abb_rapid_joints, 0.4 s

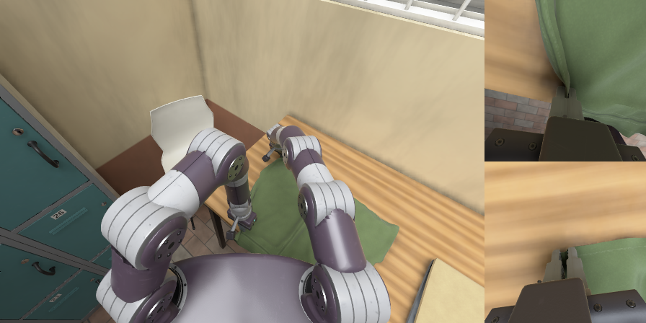R joints -7 76 11 45 -32 39 69, 657 -194 818, 27 -31 -91, -63 -77 7, 10. L joints -35 31 48 95 38 8 -36, 304 -2 814, -5 -7 -100, -53 -84 9, 3. Torso joints 744. Base. Camera 17 1 1612, 60 1 -80, 1 -100 0
T_ROB_R: MoveAbsJ [-6.7,76.2,10.9,44.6,-32.5,38.6,69.3], vmax, fine, tool0;
T_ROB_R: g_MoveTo 10.3;
T_ROB_L: MoveAbsJ [-34.6,30.5,47.6,95.4,38.5,7.9,-35.7], vmax, fine, tool0;
T_ROB_L: g_MoveTo 3.2;
Set_torso [743.9];
Set_base [0.0,0.0,0.0];

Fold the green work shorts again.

T_ROB_R: MoveAbsJ [-6.0,68.6,13.9,50.8,-33.4,37.0,69.9], vmax, fine, tool0;
T_ROB_R: g_MoveTo 5.7;
T_ROB_L: MoveAbsJ [-35.3,27.9,46.5,98.2,37.7,8.7,-35.2], vmax, fine, tool0;
T_ROB_L: g_MoveTo 0.0;
Set_base [0.1,0.0,0.0];
